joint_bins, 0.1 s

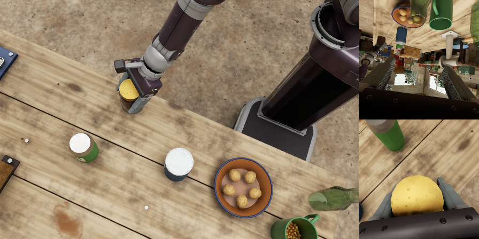R joints 63 46 45 72 134 19 22, 335 -604 101, 44 -33 -84, -60 -80 0, 69. L joints 8 17 41 125 -69 -61 -7, 363 48 285, 39 -77 -51, 90 43 5, 94. Torso joints 821. Camera 623 -392 901, -34 -6 -94, -40 91 8

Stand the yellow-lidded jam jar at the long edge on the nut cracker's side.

129 128 132 127 131 130 124 159 128 128 128 128 128 128 128 255 128
